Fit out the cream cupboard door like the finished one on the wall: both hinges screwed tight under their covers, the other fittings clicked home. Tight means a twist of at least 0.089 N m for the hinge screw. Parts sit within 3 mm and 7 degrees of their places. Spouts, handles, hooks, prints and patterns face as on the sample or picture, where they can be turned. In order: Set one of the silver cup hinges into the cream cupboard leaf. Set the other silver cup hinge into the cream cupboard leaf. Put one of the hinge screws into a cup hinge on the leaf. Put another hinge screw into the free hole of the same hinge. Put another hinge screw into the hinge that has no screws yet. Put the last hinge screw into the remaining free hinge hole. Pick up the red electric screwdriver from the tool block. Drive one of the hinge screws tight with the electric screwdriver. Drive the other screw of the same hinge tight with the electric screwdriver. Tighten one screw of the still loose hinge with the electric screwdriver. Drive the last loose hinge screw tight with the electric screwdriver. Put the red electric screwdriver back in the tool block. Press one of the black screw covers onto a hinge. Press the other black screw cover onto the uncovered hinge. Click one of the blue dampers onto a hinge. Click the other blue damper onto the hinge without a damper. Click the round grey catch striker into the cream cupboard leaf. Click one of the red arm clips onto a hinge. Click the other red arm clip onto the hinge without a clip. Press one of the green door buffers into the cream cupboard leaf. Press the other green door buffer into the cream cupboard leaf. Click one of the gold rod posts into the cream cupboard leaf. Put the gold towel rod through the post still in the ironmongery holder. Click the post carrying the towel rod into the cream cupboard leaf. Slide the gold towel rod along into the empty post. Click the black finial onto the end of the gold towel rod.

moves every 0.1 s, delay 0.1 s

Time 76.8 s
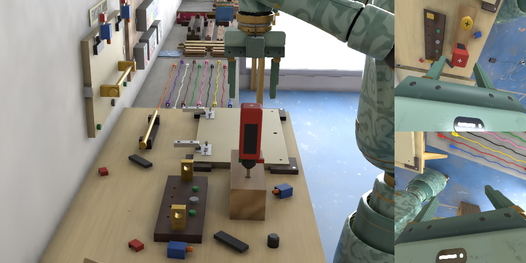C522 R553580708500600500456500590110e612554741 L527586509501600500600499494067e589555480

L500507499
L499511499
L499517499
L499523499
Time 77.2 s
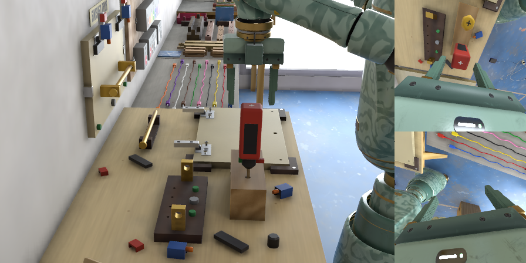C522 R553580708500600500456500590110e612554741 L526590508501600500600499494067e589556479

L500526499
L501528500
L501528500
L501525500
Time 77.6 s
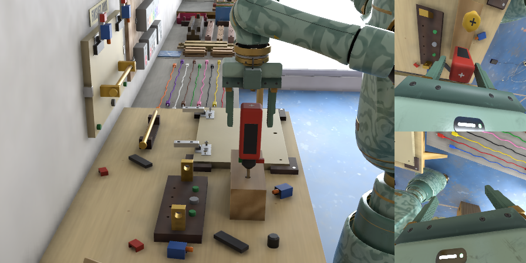C522 R553580708500600500456500590110e612554741 L526602508501600500600499494067e591561478

L501516500
L500508500500500501460
L500503500500501501460
L501501500500500500460
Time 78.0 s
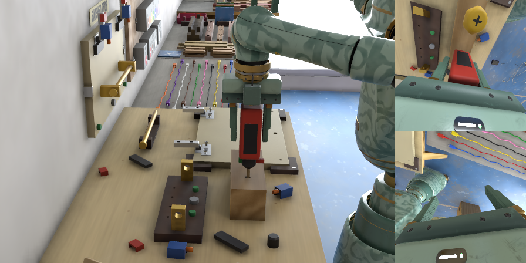C522 R553580708500600500456500590110e612554741 L526608508500600500600500494042e591563477

L501501499500500500490
L501501499500500500490
L500501500500500500490
L500501500
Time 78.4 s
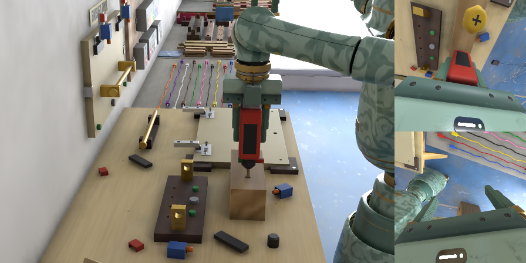C522 R553580708500600500456500590110e612554741 L526608508500600500600500494042e592563477

hold
hold
hold
hold
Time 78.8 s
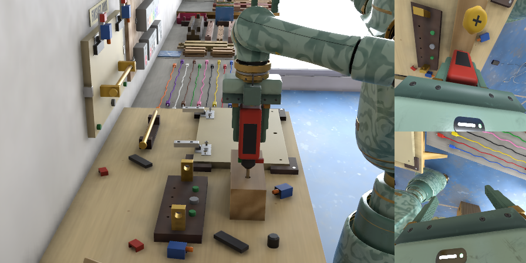C522 R553580708500600500456500590110e612554741 L526608508500600500600500494042e592563477

hold
hold
hold
L501499500
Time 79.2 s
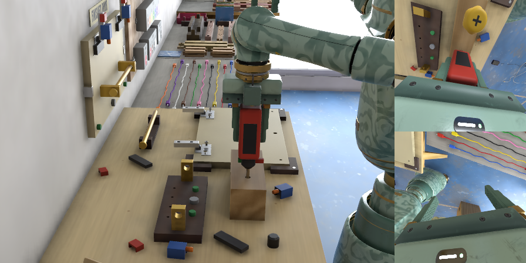C522 R553580708500600500456500590110e612554741 L526608508500600500600500494042e592563477

L501495500
L500485500
L500473500
L500462500500500500500
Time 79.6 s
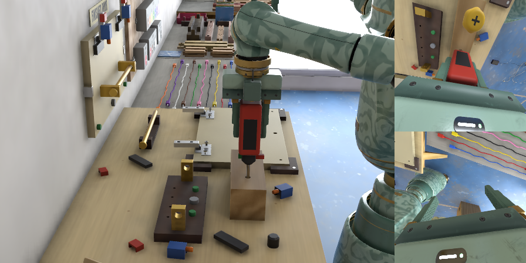C522 R553580708500600500456500590110e612554741 L526605508500600500600500494042e591563477

L499457500
L495457500
L489459502
L482466509
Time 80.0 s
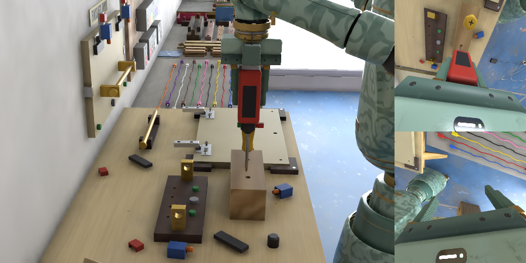C522 R553580708500600500456500590110e612553741 L525589508500600501600500494042e589557480

L477475519
L479484535
L484492549
L489496559
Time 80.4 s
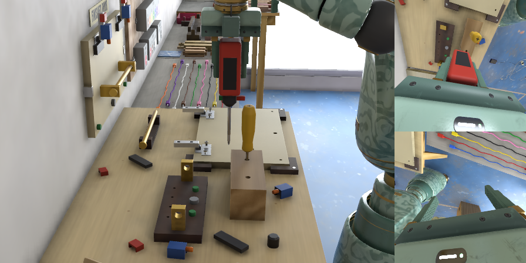C522 R553580708500600500456500590110e612553741 L516578520501600500600499494042e578548488

L493498564
L494499566
L494500566
L494499565
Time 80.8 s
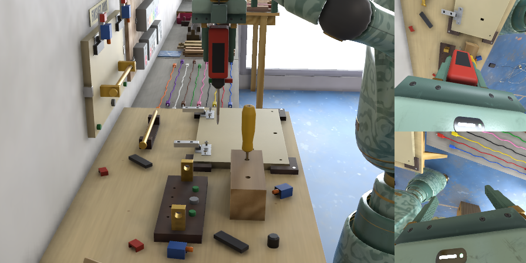C522 R553580708500600500456500590110e612553741 L512577547501600500600499494042e566545500

L494499565
L494499565
L494499566
L494499566
